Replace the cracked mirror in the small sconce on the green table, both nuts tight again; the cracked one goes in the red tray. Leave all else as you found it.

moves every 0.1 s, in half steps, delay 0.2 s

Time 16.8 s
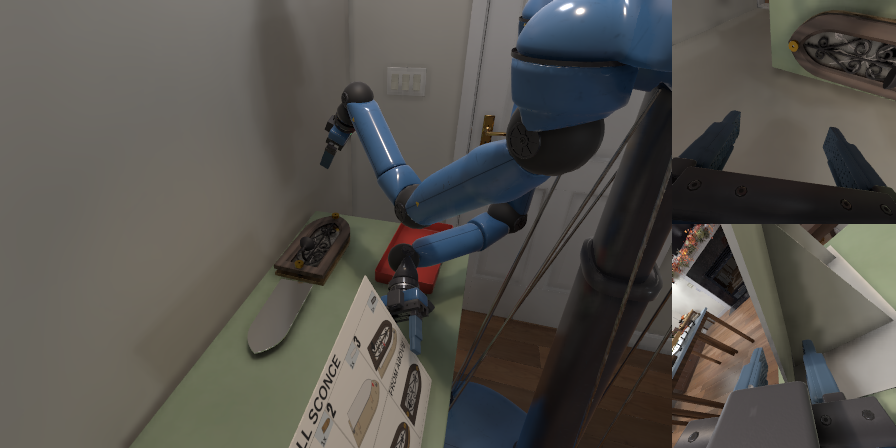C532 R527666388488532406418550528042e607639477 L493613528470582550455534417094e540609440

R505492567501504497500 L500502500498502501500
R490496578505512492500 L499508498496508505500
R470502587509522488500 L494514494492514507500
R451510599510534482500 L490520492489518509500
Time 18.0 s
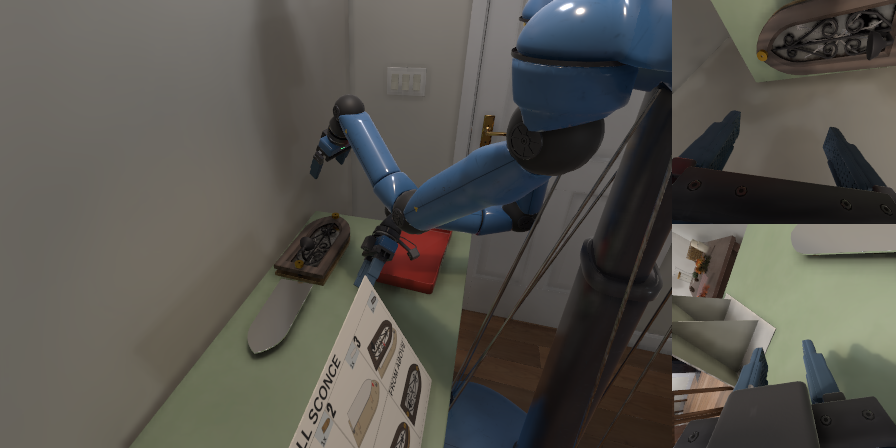C532 R508668447452555432469563572042e616639478 L488623524472585544426509433094e538611437

R473496630502552471500 L467526468486524511460
R477494630500554468500 L465528465486524511473
R479492629497556467500 L465530460485526509500
R481494630496556465500 L462532455483526507500
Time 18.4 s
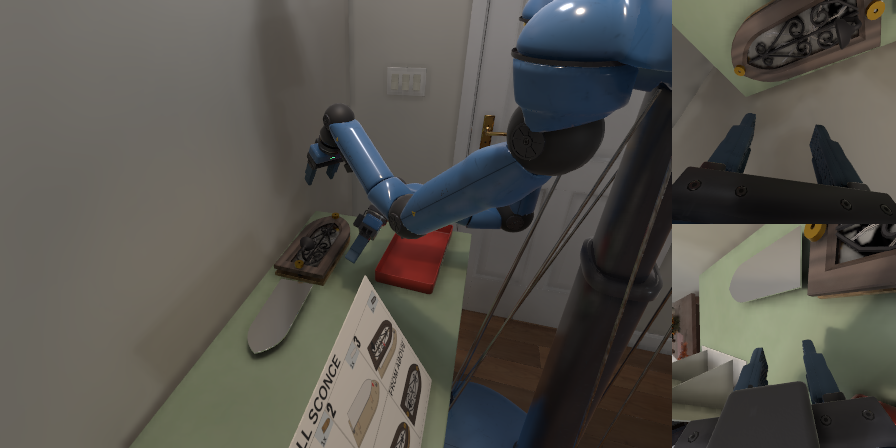C532 R502668475443567453512564576042e611639479 L481628518472588539415496448055e535612434

R482494631495558464500 L460536452481528507500
R482494631493562460500 L459542447478530506500
R485494628492566458500 L464550443476532503500
R486496625493568457500 L469554439474534499500
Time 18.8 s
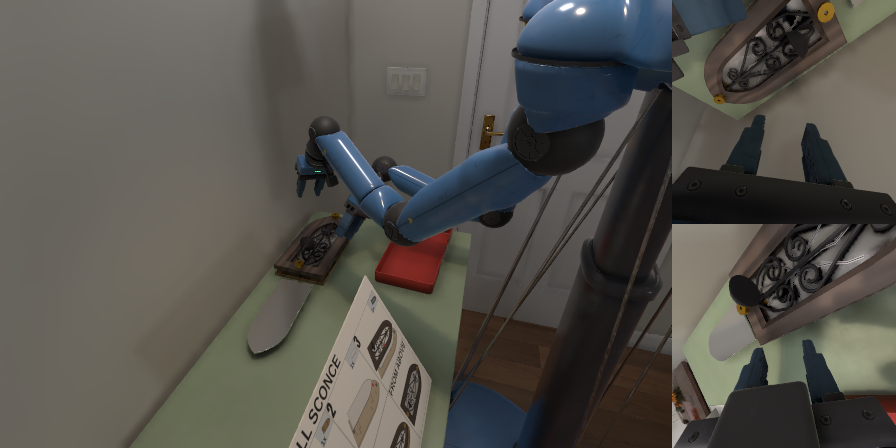C532 R498667503447581474557557559042e599638484 L473636508474591533406485468043e532614430

R488496621494568455500 L477558437471538494500
R491494615494568455500 L484562437469542491500
R495490605498568457500 L492562440470542488500
R499486593501564458500 L499558440473542486500
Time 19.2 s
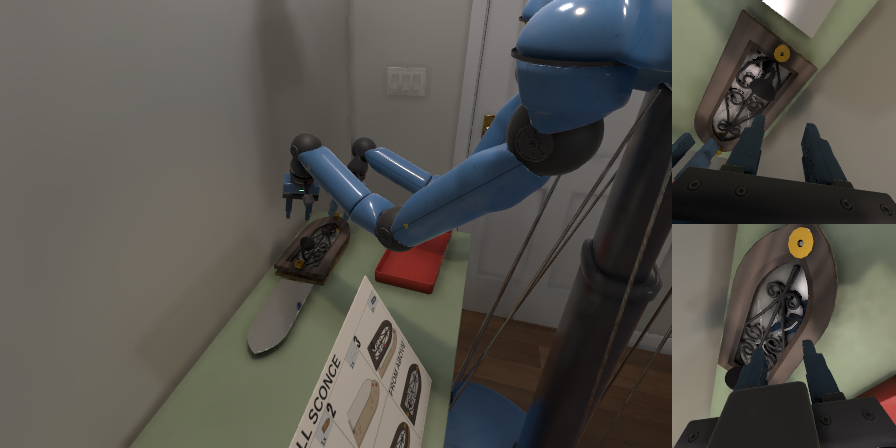C532 R495666530467594490592535518042e580632497 L466648495483596520402483497043e528614426

R503484572503552466500 L503546450477536485500
R503486549503536477500 L503530466484524489500
R504490526504522486500 L504516479491514493500
R503494510 L503506489
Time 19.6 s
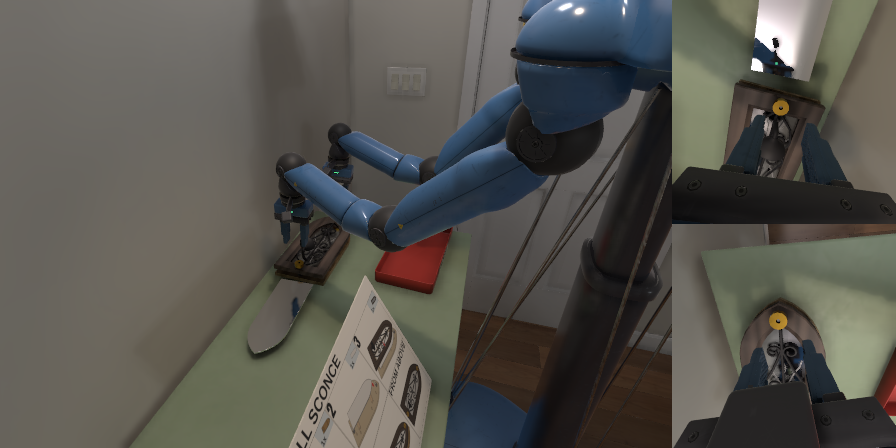C532 R494664550494600499596505473042e564620509 L465660482497600504405496530043e524612424

hold
R500498500500500500500
hold
hold
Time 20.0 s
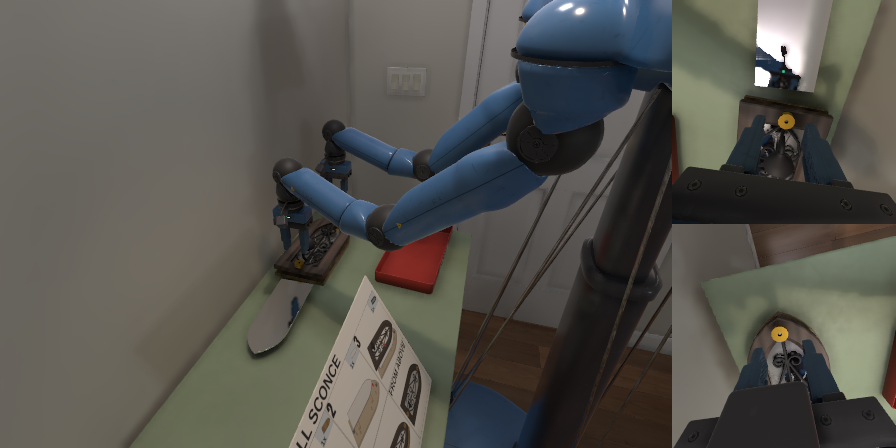C532 R495663554500600500593500464042e561617511 L466663479500600500407500536043e523612424

hold
R497506499500500500495 L501506506500500500494
R497514499500500500494 L500514512500500500493
R496524500 L501524518
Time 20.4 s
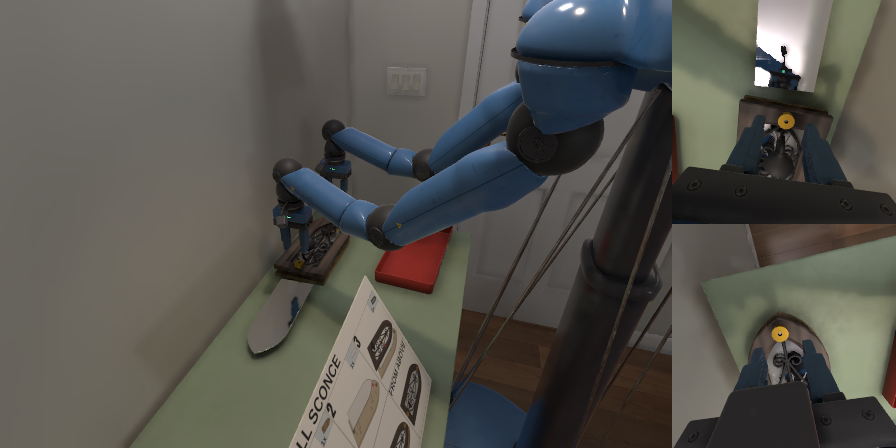C532 R494663554501600500593500463042e561617511 L466663479500600500407500536043e523612424

R493534500 L499532522
R493542500 L500542519
R496548500499498503500 L501548513
R497550499 L501548506
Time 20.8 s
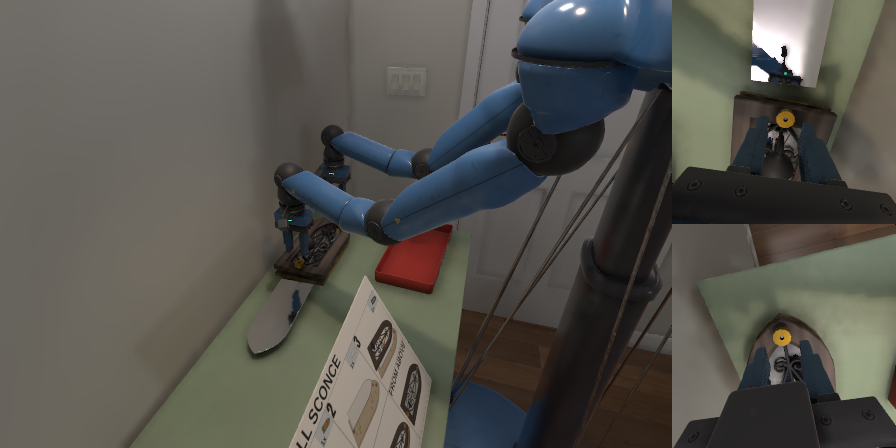C532 R493668554501600500593499463036e560616511 L466668483500600500407500536036e522609427

R501546497 L501544502
R501532497 L501534502
R499520498500500500480 L501520502500502500480
R500510500 L500510500
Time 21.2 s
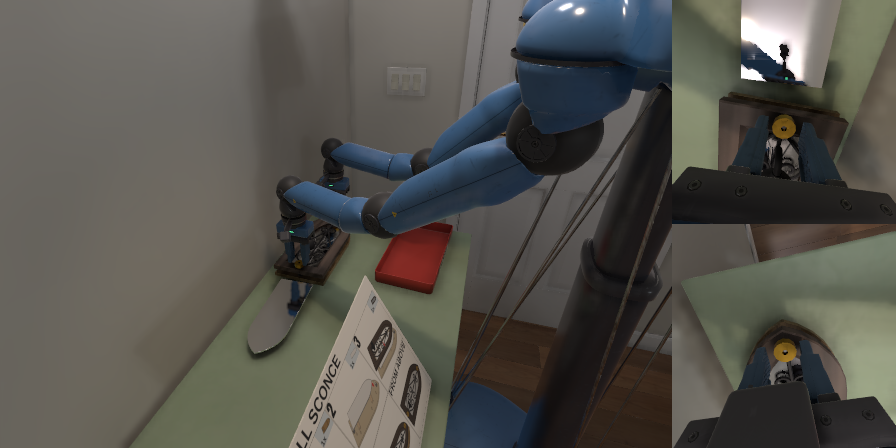C532 R493679554500600500593500464036e560617511 L466679485500600500407500536036e521607429

hold
hold
hold
hold
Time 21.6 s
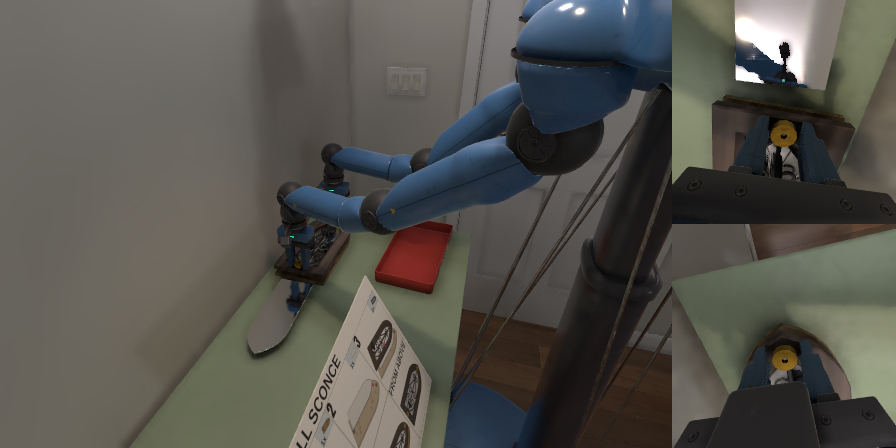C532 R493682554500600499593500464036e560616511 L466682485500600500407500537027e520606429

R500498500500494500494 L500498500501494502494
R500498500502466499500 L500498500501464502500
R500498500500434500500 L500498500500434500500
R500498500500420500500 L500498500500420500500
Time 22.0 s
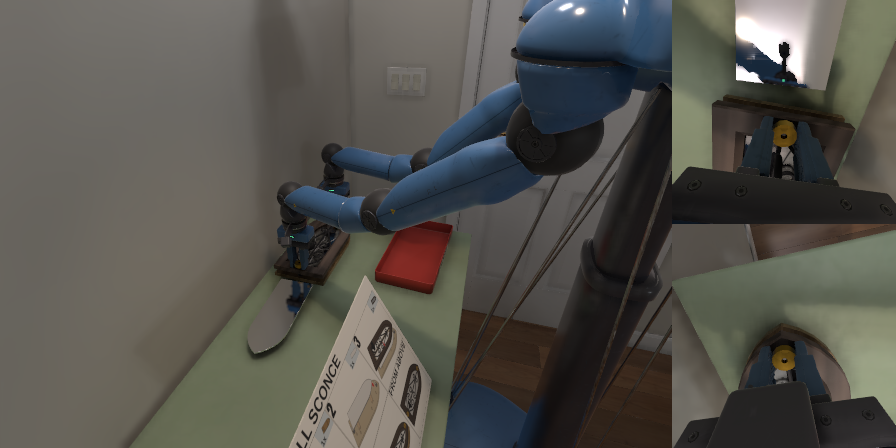C532 R493682554500600499594500466026e560616511 L466682485500600500406500535026e520606429

R500498500500418500510 L500498500500418500510
R500498500500418500505 L500498500500418500505
R500500500500430500500 L500498500500428500500
R500500500500488500500 L500498500500488500500
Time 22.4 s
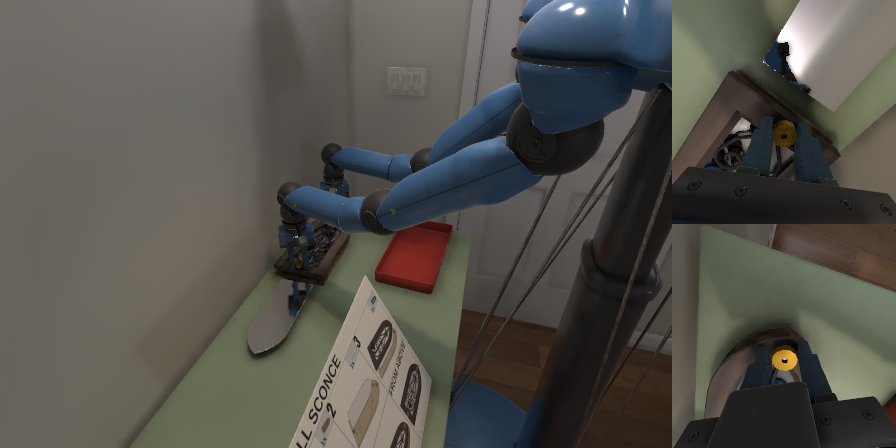C532 R493682554500600500599500513033e560616511 L466682485500600500401500488026e520606429

R501500497500552500500 L502500499500552500500
R501500497500588500500 L502500499500588500500
R500500500500604500500 L502500499500604500500
R500498500500610500500 L500498500500610500500
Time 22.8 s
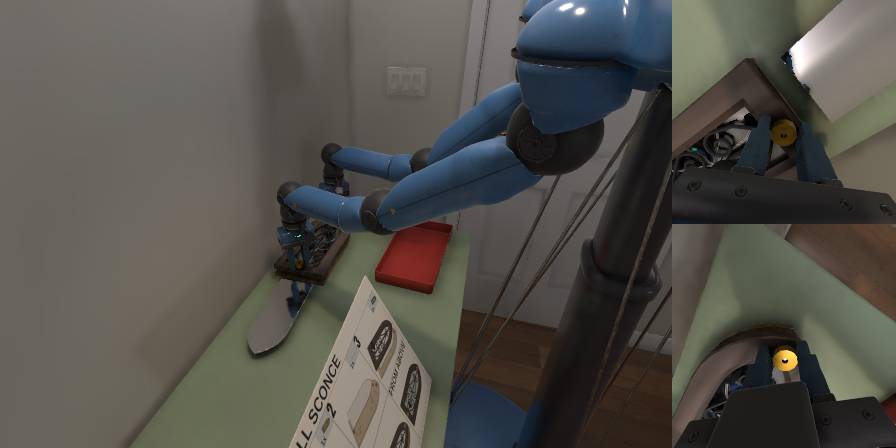C532 R492682554500600500593500538031e560616511 L465681485500600500407500463031e520606429

R500498500500610500500 L500500500500610500500
R502500499500610500500 L500500500500610500500
R500500500500608500490 L500500500500608500490
R500500500500598500500 L500498500500598500500
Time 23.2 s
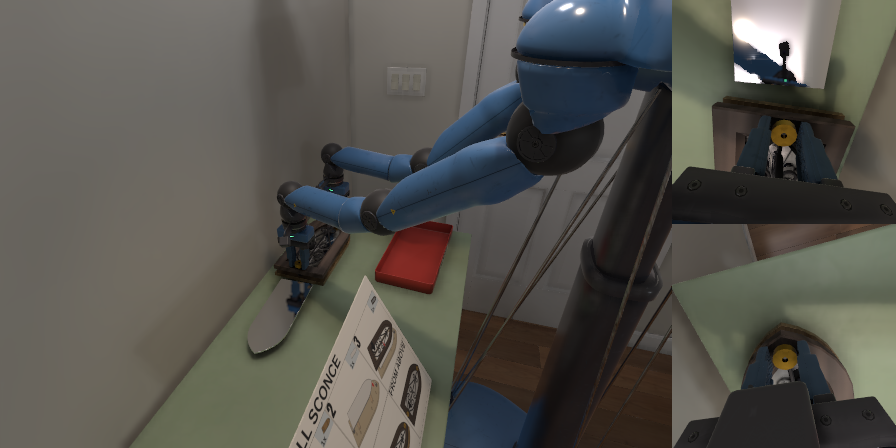C532 R492682554500600500587500452031e560616511 L466682485500600500413500549031e520606429

R500498500500576500500 L502498499500576500500
R502498499500514500500 L502500499500514500500
R500498500501448502500 L500500500500448500500
R500498500501410502500 L502500499500410500500
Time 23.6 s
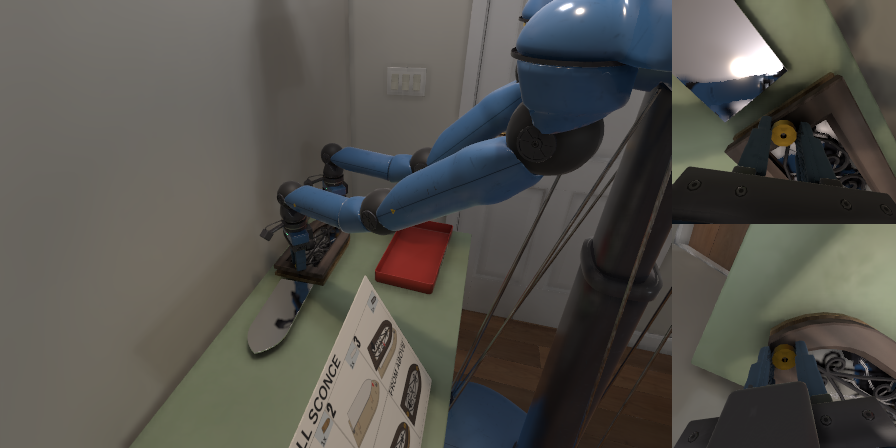C532 R492682554500600500534500406025e560616511 L466681485500600500466500594026e520606429

R500498500500396500495 L502500499501396502494
R500498500500390500500 L500500500500390500500
R501498502500390500500 L500500500500390500500
R501498502500390500500 L500500500500390500500
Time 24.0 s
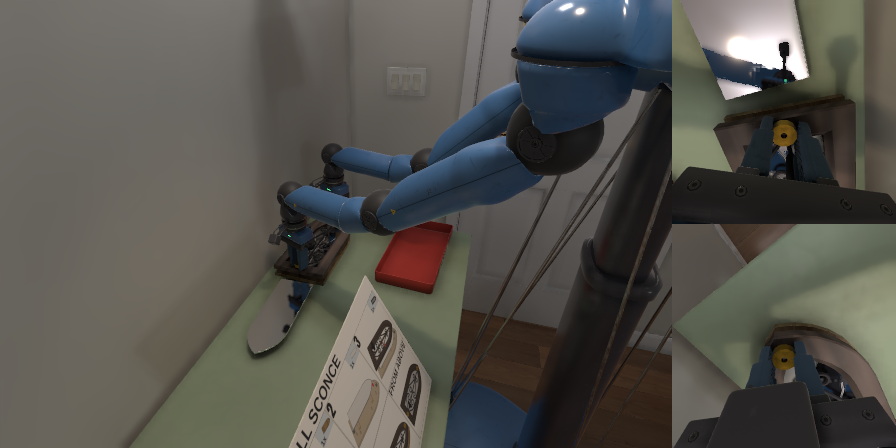C532 R492682553500600500579500439025e560616511 L466681485500600500421500561026e520606429

R500498500500392500510 L500500500500392500510
R500498500500402500507 L500500500500402500505
R498498501501424502500 L500500500500424500500
R498498501501484502500 L500500500500484500500
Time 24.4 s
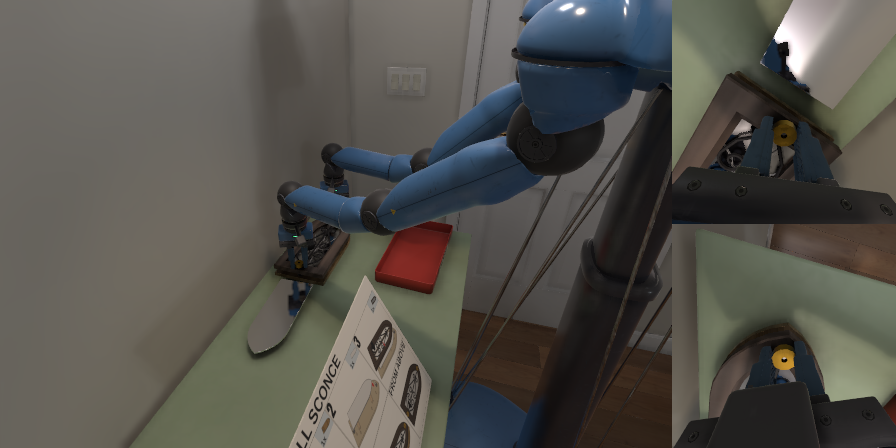C532 R493682553500600499598500518025e560616511 L466681485500600500402500483026e520606429

R500500500500548500500 L500500500500548500500
R502500499499586498500 L502500499500586500500
R502500499500600500500 L502498499500600500500
R502500499500604500500 L500498500500604500500
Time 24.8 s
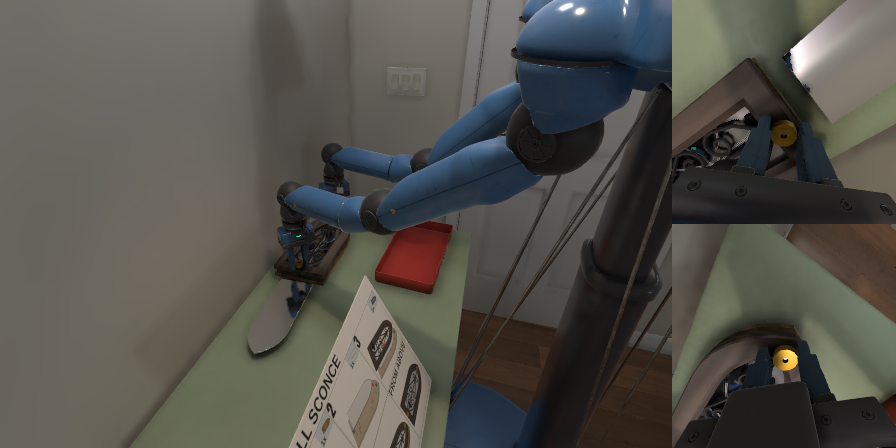C532 R492681554500600500595500532032e560616511 L465682485500600500405500469031e520606429

R502500499500604500500 L500498500500604500500
R500498500500604500500 L500500500500604500500
R500500500500602500489 L500500500500602500490
R500500500500594500500 L500498500500594500500
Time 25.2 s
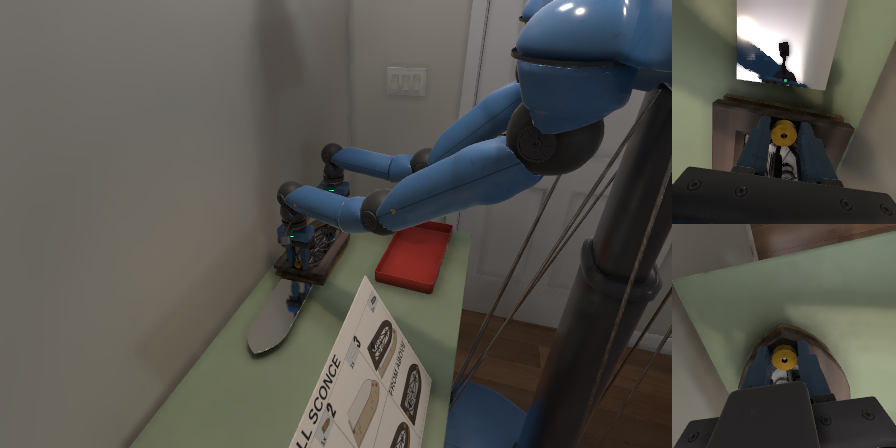C532 R493682554500600500590500456032e560616511 L466681485500600500410500544031e520606429

R500498500500580500500 L502500499500580500500
R500498500500546500500 L502500499500546500500
hold
R502500499500502500500 L502500499500502500495
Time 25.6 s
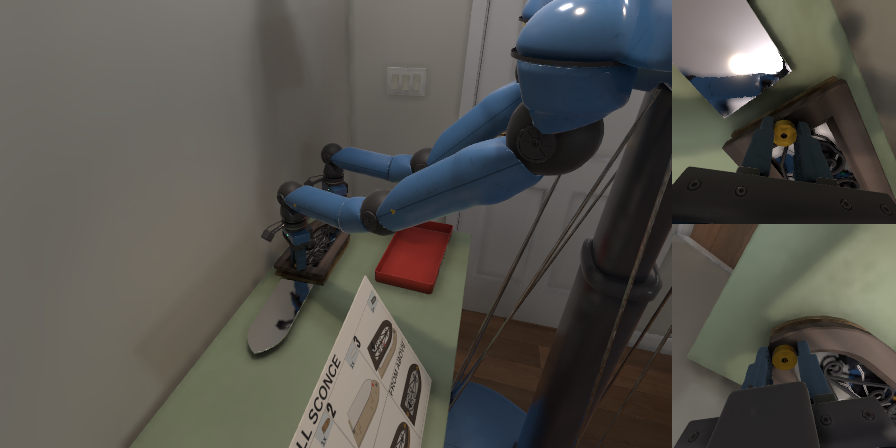C532 R492682554500600500540500408032e560616511 L466681485500600500460500592025e520606429

hold
hold
hold
hold
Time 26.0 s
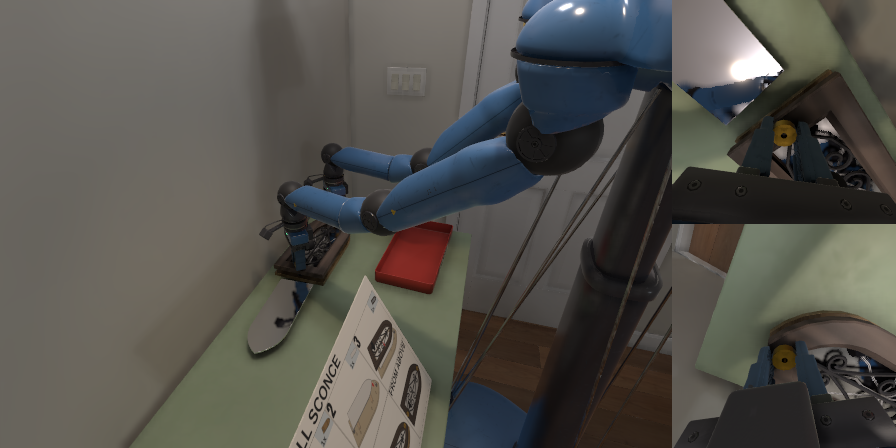C532 R493682554500600500534500406026e560616511 L466681485500600500467500594025e520606429

R500498500500466500495 L502500499500466500500
R500498500500432500500 L502500499500432500500
R500498500500412500500 L500500500500412500500
R500498500500400500500 L500500500500400500500
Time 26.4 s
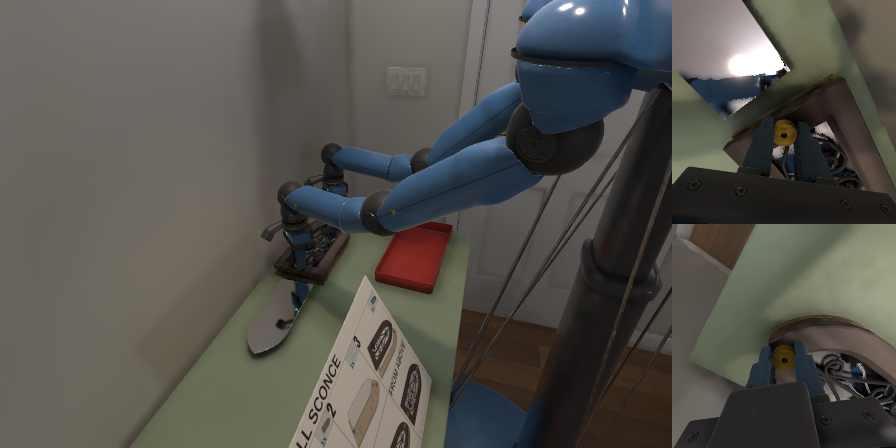C532 R493682554500600500550500413025e560616511 L466681485500600500450500587025e521606429

R500498500500396500500 L500500500500396500500
R500498500500396500500 L502500499500396500500
R500498500500396500500 L502500499500396500500
R500498500500398500510 L502500499500396500510
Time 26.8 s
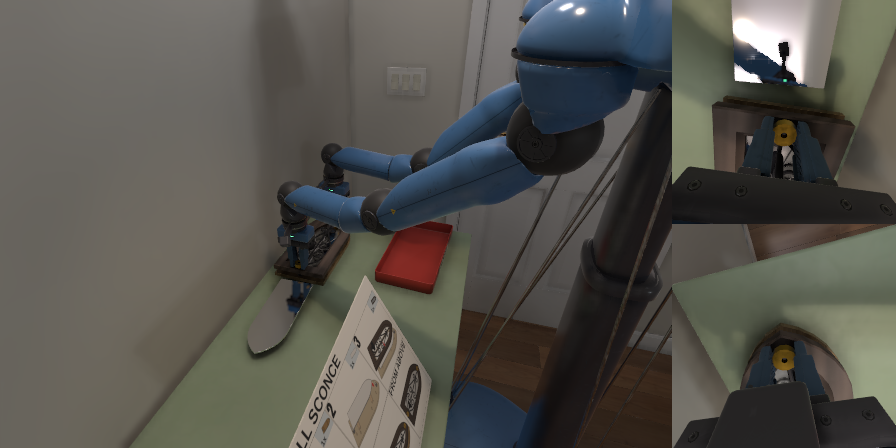C532 R493682554500600500596500471025e560616511 L466681485500600500404500530024e520606429

R500498500500406500507 L502500499500406500507
R500498500500426500500 L502500499500428500500
R500498500500488500500 L502500499500488500500
R500498500500552500500 L500498500500552500500
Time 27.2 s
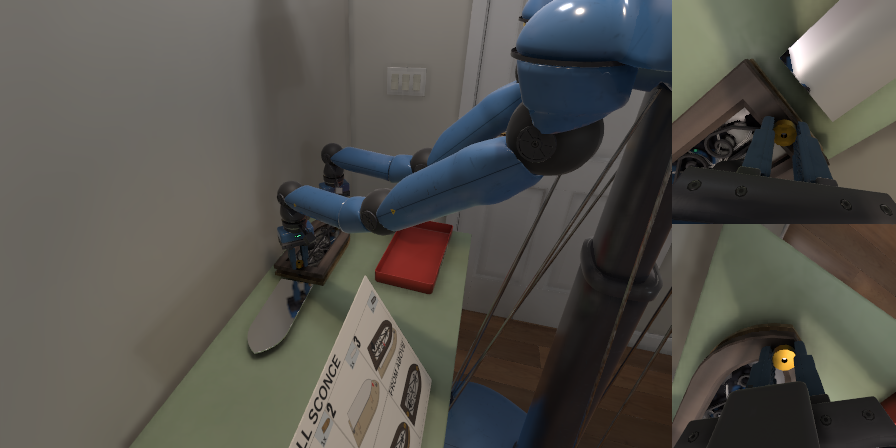C532 R493682554500600500591500542025e560616511 L466681485500600500409500459026e520606429

R500500500500590500500 L500498500500590500500
R500500500500604500500 L500500500500604500500
R502500499500608500500 L500500500500608500500
R502500499500610500500 L500498500500610500500
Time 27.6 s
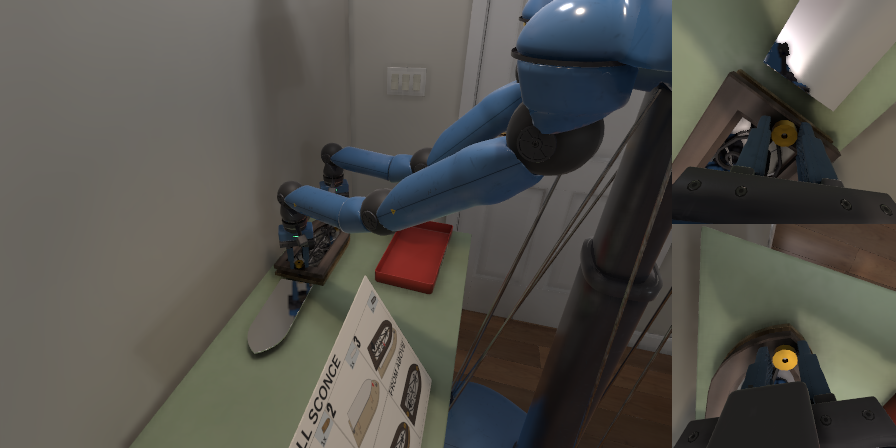C532 R492681554500600500600500502032e560616511 L466681485500600500400500499031e520606429

R502500499500610500500 L500498500500610500500
R500498500501608502489 L500500500500608500489
R500498500501598502500 L500500500500598500500
R500500500500576500500 L500498500500576500500
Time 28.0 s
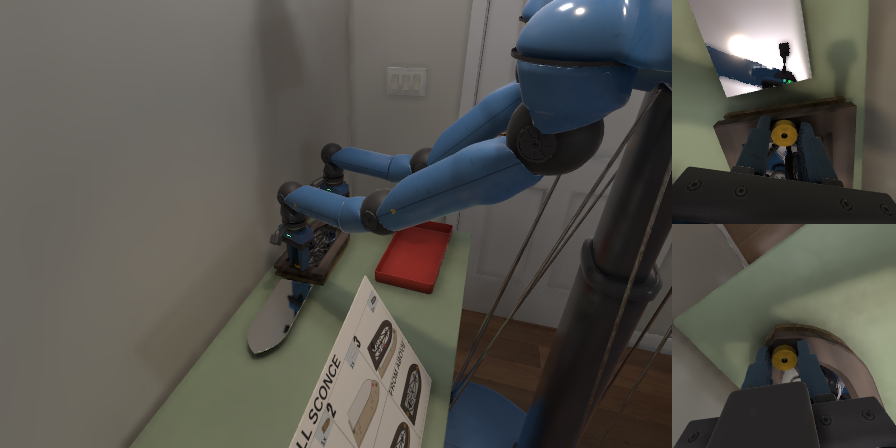C532 R493681554500600500569500427032e560616511 L466681485500600500432500573031e520606429

R500500500500514500500 L500498500500514500500
R500500500500448500500 L500500500500448500500
R500500500500412500500 L500500500500410500500
R500500500500396500495 L500500500500396500495
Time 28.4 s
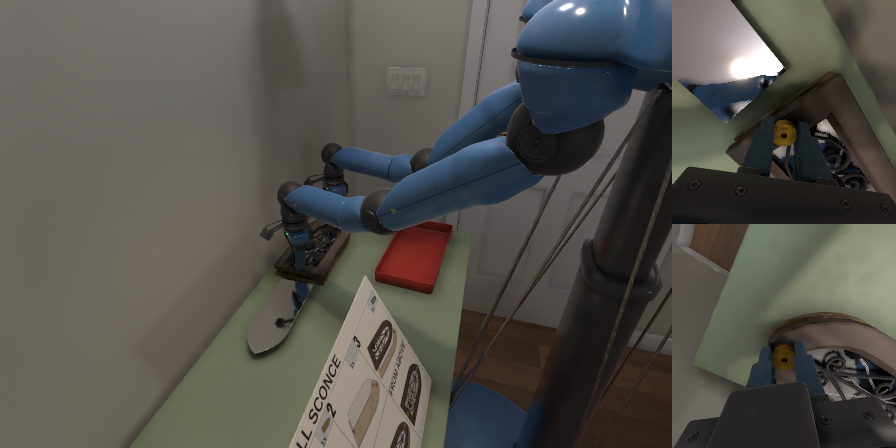C532 R493681554500600500543500410025e560616511 L466681485500600500457500590025e520606430

R500500500500390500500 L500500500501392502500
R500500500500390500500 L500500500501390502500
R500500500500390500500 L502500499500390500500
R500500500500392500510 L502500499500392500510
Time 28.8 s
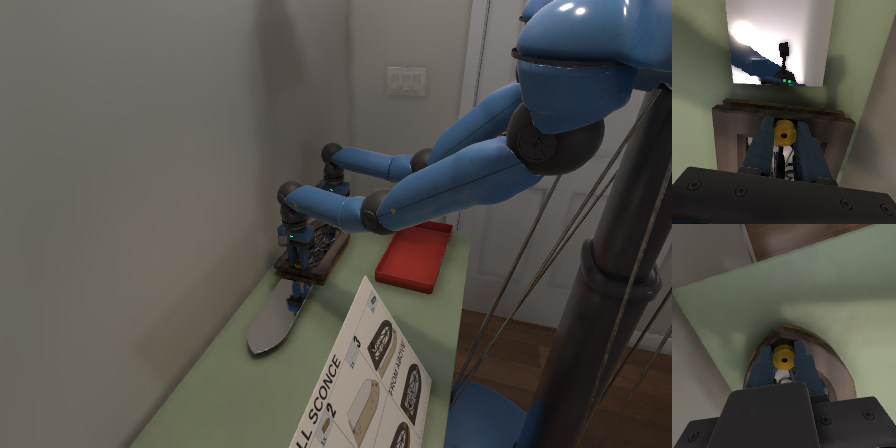C532 R493681554500600500594500467025e560616511 L466681485500600500406500534024e520606429

R500500500500402500507 L502500499500402500507
R500500500500424500500 L502500499500424500500
R500500500500484500500 L500498500501484502500
R500500500500548500500 L500498500500548500500
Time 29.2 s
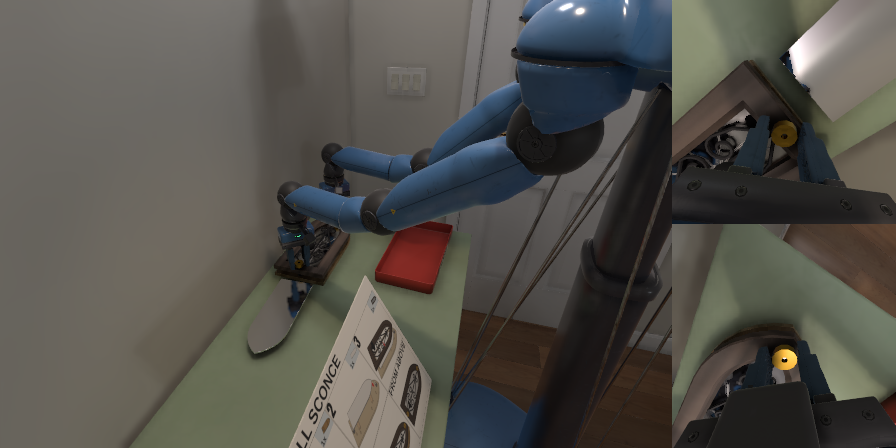C532 R493681554500600500591500541033e560616511 L466681485500600500409500459034e520606429

R500498500500586500500 L500498500500586500500
R500498500500600500500 L498498501500600500500
R502498499500604500500 L500500500500604500500
R502500499500604500500 L500498500500604500500
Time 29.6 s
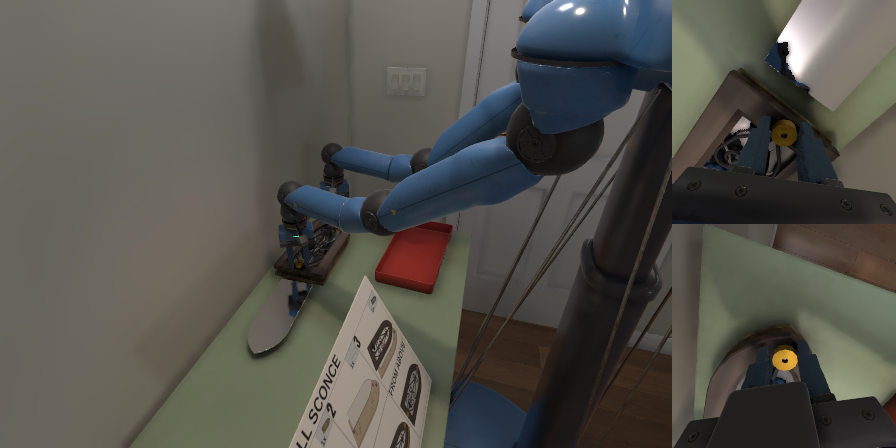C532 R492681554500600500600500504032e560616511 L466681485500600500400500496031e520606429

R500500500500604500500 L502500499500604500500
R500500500500602500489 L500500500500602500489
R500498500500594500500 L500500500500594500500
R500500500500580500500 L500498500500578500500
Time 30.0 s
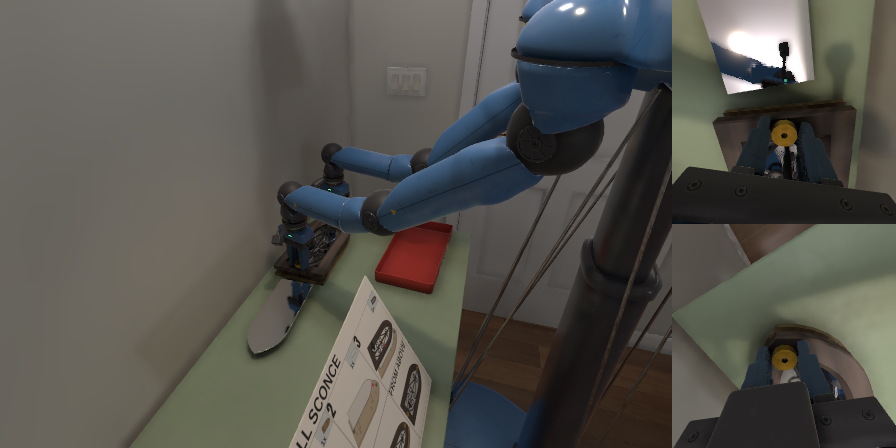C532 R492681554500600500573500432032e560616511 L466681485500600500427500569031e520606429

R500500500500546500500 L502500499500546500500
L502500499500516500500
R500500500500502500500
R500500500500500500495 L500500500500500500494
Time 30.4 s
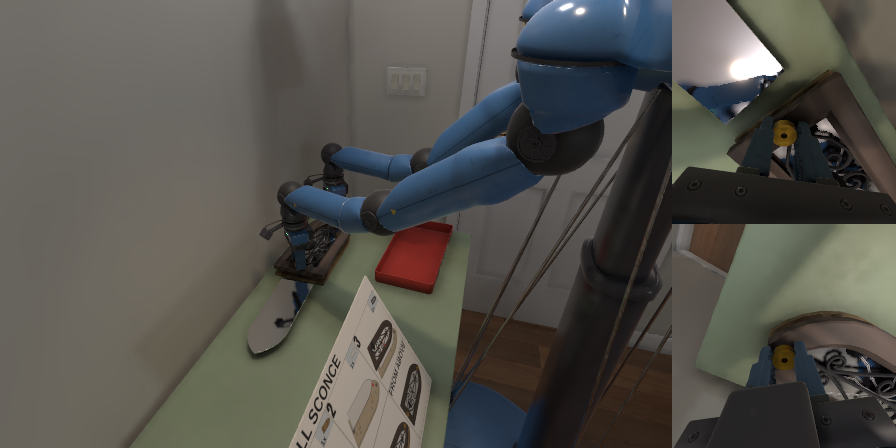C532 R493681554500600500534500406025e560616511 L466681485500600500466500594026e520606429

hold
hold
R500498500501466502500 L500500500500466500500
R500498500501432502500 L500500500500430500500
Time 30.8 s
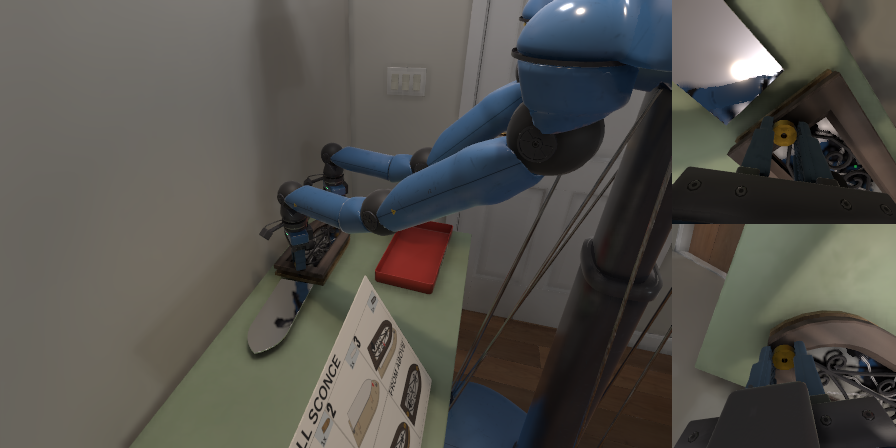C532 R493681554500600500534500406025e560616511 L466681485500600500467500594025e520606429

R500498500500412500500 L502500499500412500500
R500498500500402500500 L502500499500402500500
R500498500500396500500 L500500500500396500500
R500498500500394500500 L500500500500394500500
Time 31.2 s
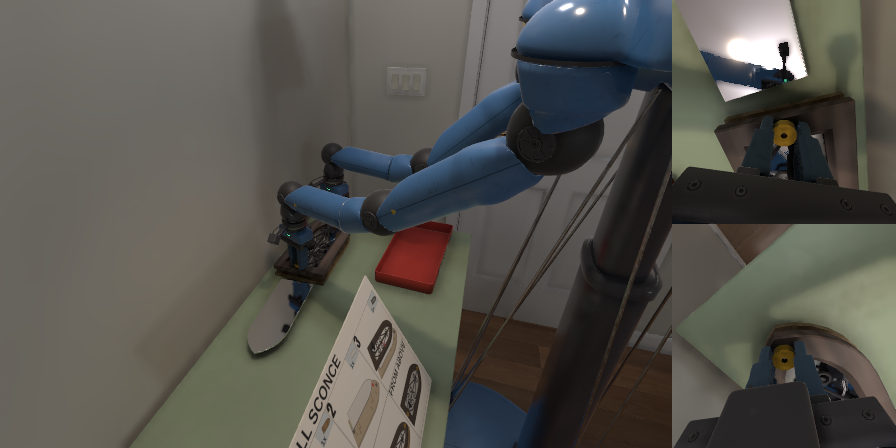C532 R493681554500600500577500436025e560616511 L466681485500600500424500565025e520606429

R500498500500396500500 L500500500500396500500
R500498500500398500510 L502500499500398500510
R500500500500406500507 L502500499500406500506
R500500500500428500500 L502500499500428500500
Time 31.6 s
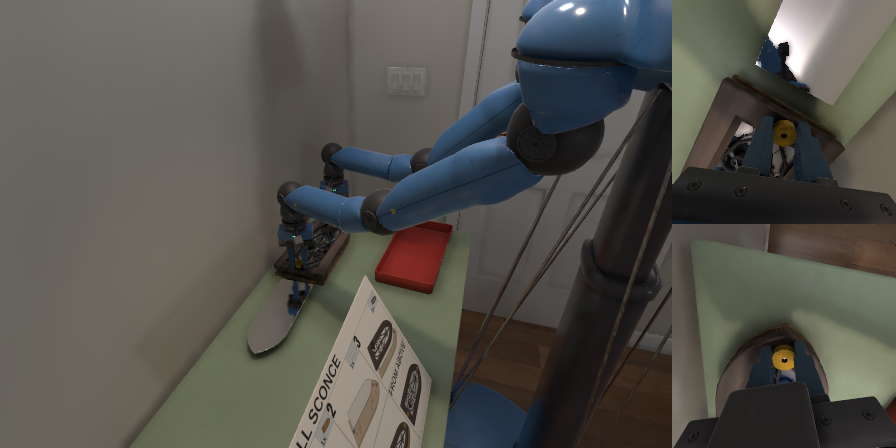C532 R493681554500600500600500500025e560616511 L466681485500600500400500500025e520606429

R502500499500488500500 L502500499500488500500
R502498499500552500500 L500498500500552500500
R500498500500590500500 L500498500500590500500
R500500500500604500500 L500498500500604500500
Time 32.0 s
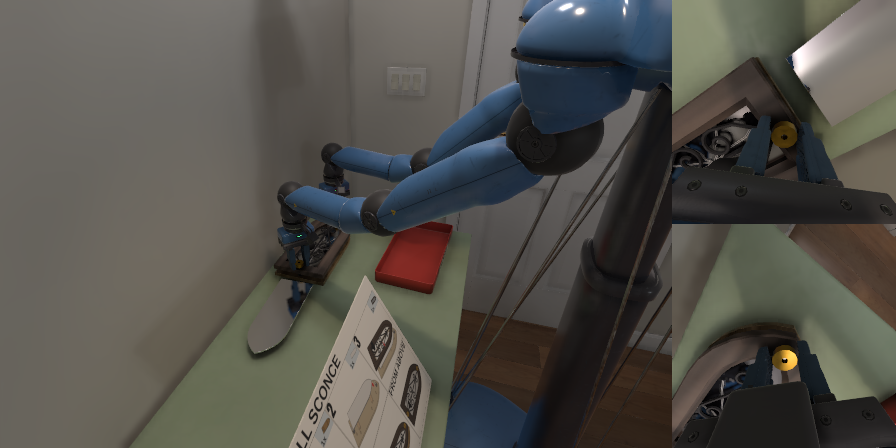C532 R493681554500600500592500538032e560616511 L466681485500600500407500462031e520606429

R500500500500608500500 L500500500500608500500
R502500499500610500500 L500500500500610500500
R500498500500610500500 L500498500500610500500
R500500500500608500489 L500498500500608500489
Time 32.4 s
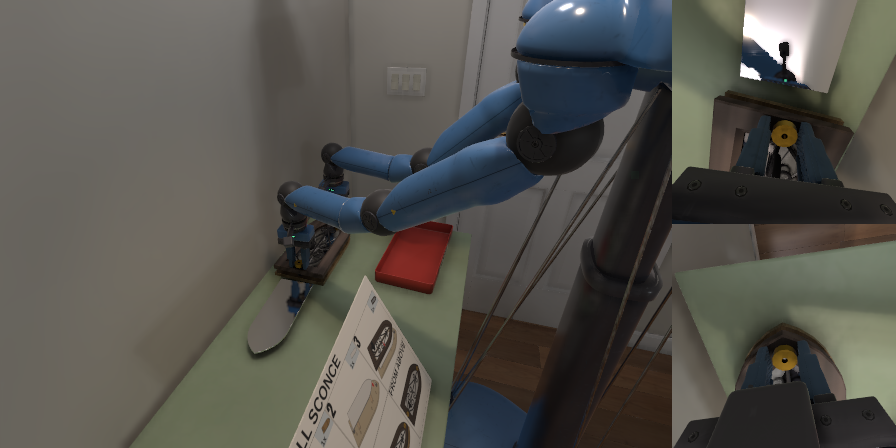C532 R492681554500600500592500461032e560616511 L466681485500600500408500539031e520606429

R500500500500598500500 L500498500500598500500
R502500499500576500500 L500500500500576500500
R502498499500514500500 L500500500500514500500
R500498500500448500500 L500500500501448502500
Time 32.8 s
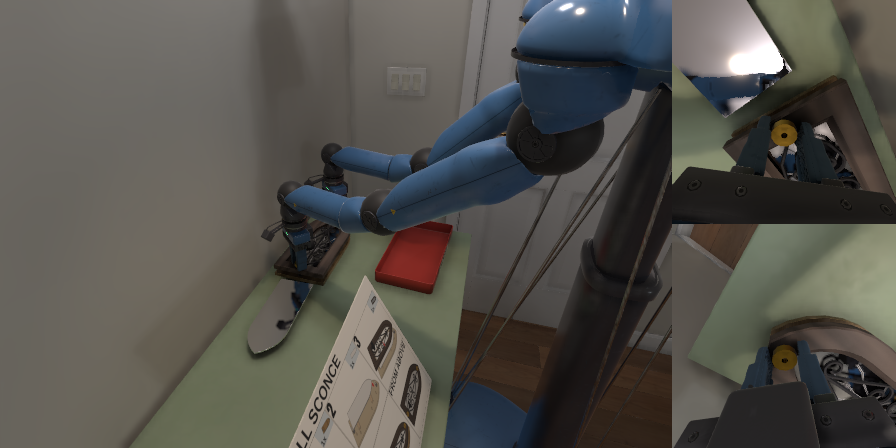C532 R492681554500600500546500411032e560616511 L466681485500600500454500589031e520606429

R499498498500410500500 L500500500501410502500
R499498498500396500500 L500500500500396500494
R500498500500392500500 L500500500500392500500
R500498500500390500500 L500500500500390500500
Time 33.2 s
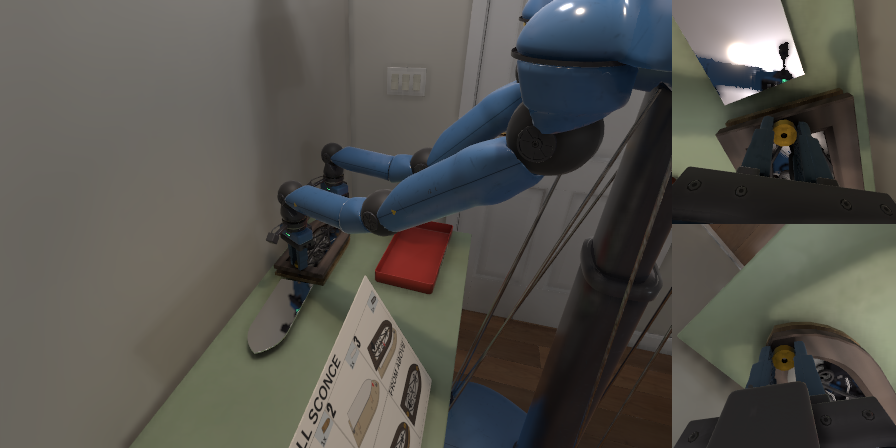C532 R493681554500600500573500431025e560616511 L466681485500600500427500569025e521606429

R500498500500390500500 L502500499500390500500
R499498498500392500510 L502500499500392500510
R500498500500402500507 L502500499500402500506
R500498500500422500500 L502500499501422502500
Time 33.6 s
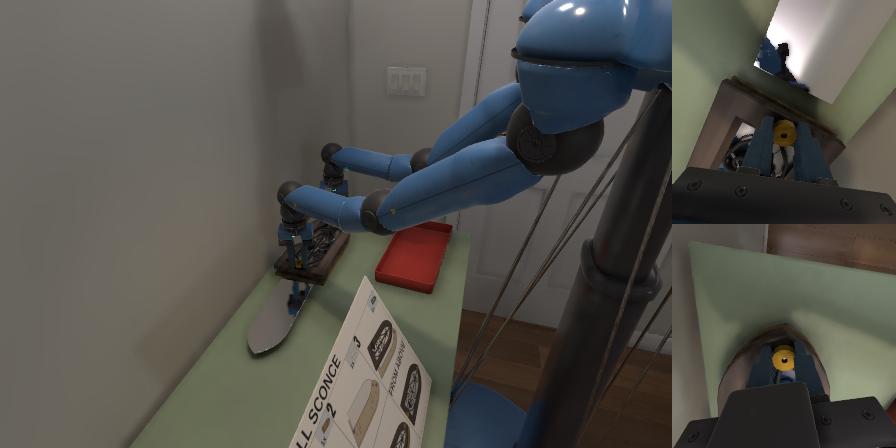C532 R493681554500600500600500508025e560616511 L466681485500600500400500493025e520606429

R500498500500484500500 L502500499500484500500
R500498500500548500500 L500500500500548500500
R502500499500586500500 L498498501500586500500
R502500499500600500500 L500498500500600500500
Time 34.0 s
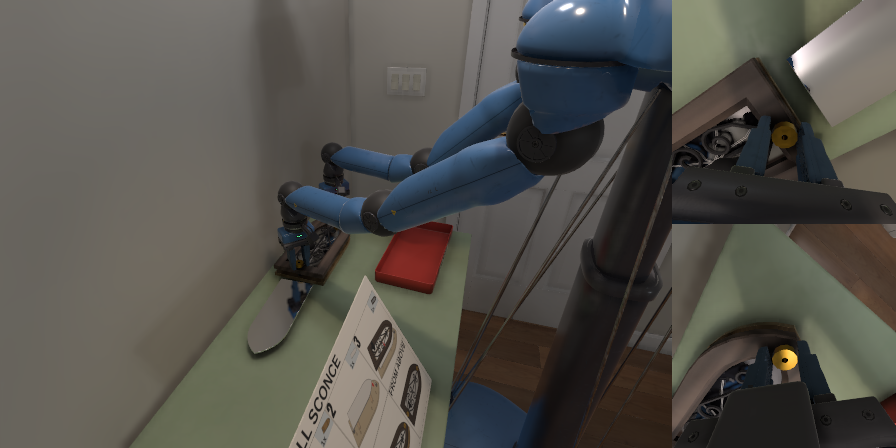C532 R492681554500600500592500539032e560616511 L466681485500600500408500462031e521606429

R500500500500604500500 L500498500500604500500
R500500500500604500500 L500500500500604500500
R502500499500604500500 L500500500500604500500
R502500499500604500489 L500498500500604500489
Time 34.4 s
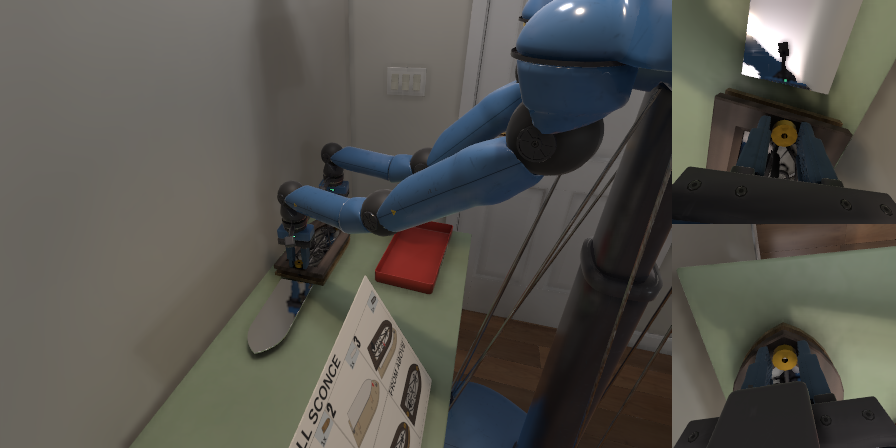C532 R492681554500600500594500465032e560616511 L466681485500600500406500535031e521606429

R500498500501594502500 L502498499500594500500
R500498500501578502500 L500500500500578500500
R500500500500546500500 L500500500500546500500
L500498500500516500500
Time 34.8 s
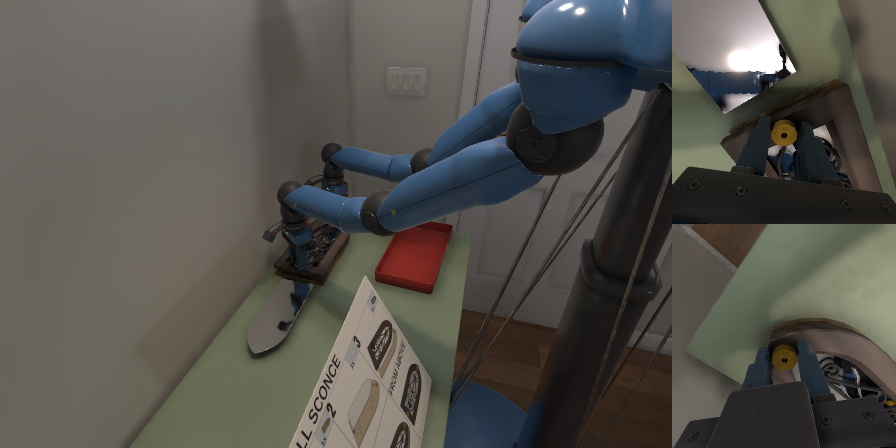C532 R493681554500600500552500415032e560616511 L466681485500600500448500585031e521606429

R500500500500502500500
R500500500500500500495
hold
hold
hold
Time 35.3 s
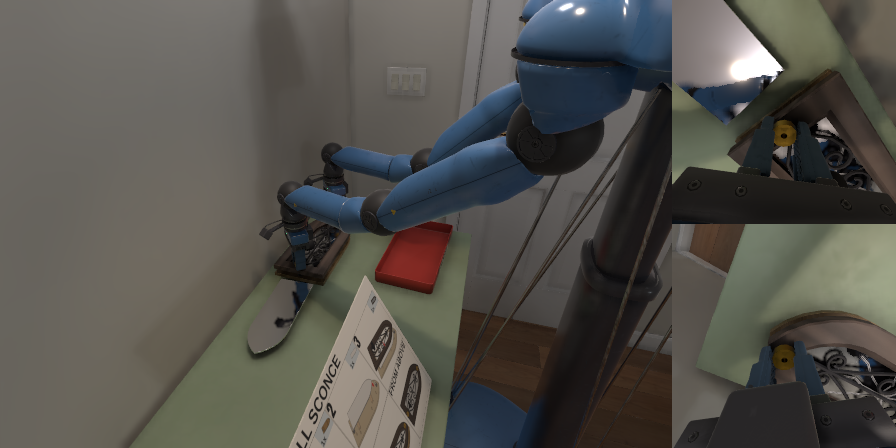C532 R493681554500600500534500406025e560616511 L466681485500600500467500594024e520606429

hold
hold
L500496500
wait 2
R500500500500466500500 L500496500500466500500
R500500500500432500500 L500496500500432500500
R500500500500412500500 L500496500500412500500
R500500500500400500500 L500496500500400500500
R500500500500396500500 L500496500500396500500
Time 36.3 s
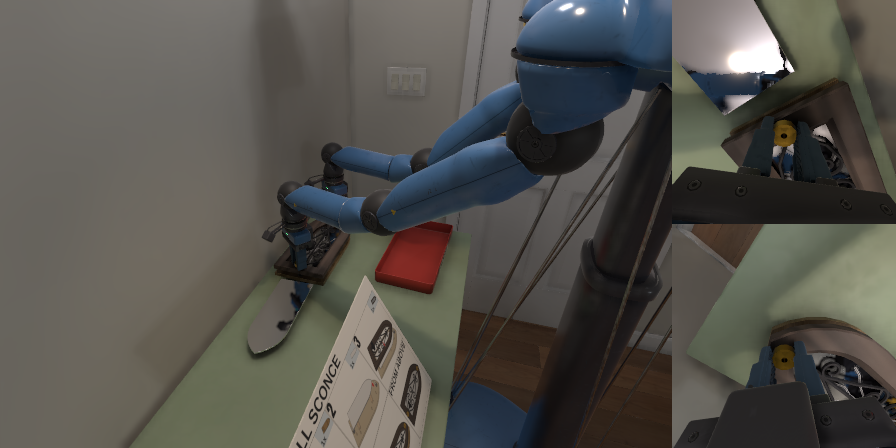C532 R493681554500600500556500417025e560616511 L466681485500600500444500583024e520606429

R500500500500396500500 L500496500500396500500
R500500500500396500500 L500496500500396500500
R500500500500396500510 L500496500500396500510
R500500500500406500507 L500496500500406500507
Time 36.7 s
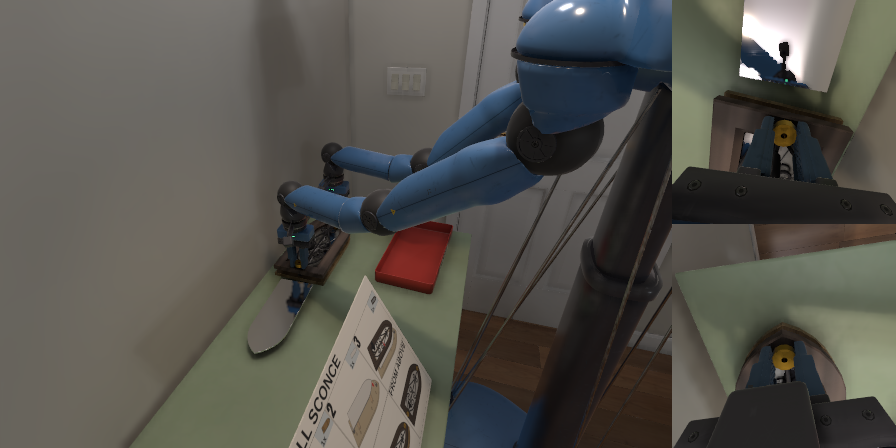C532 R493681554500600500598500480025e560616511 L466681485500600500402500520024e520606429

R500500500500428500500 L500496500500428500500
R500500500500488500500 L502498499500488500500
R500500500500552500500 L502502499500552500500
R500500500500590500500 L502502499500590500500
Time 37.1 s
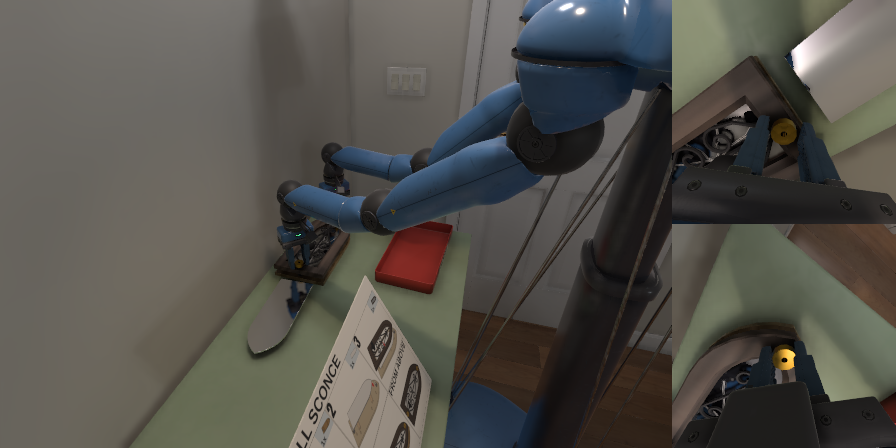C532 R493681554500600500588500547025e560616511 L465681485500600500411500454034e520606429

R500500500500604500500 L502500499500604500500
R502498499500608500500 L502500499500608500500
R502498499500610500500 L500500500500610500500
R500500500500610500500 L500498500500610500500
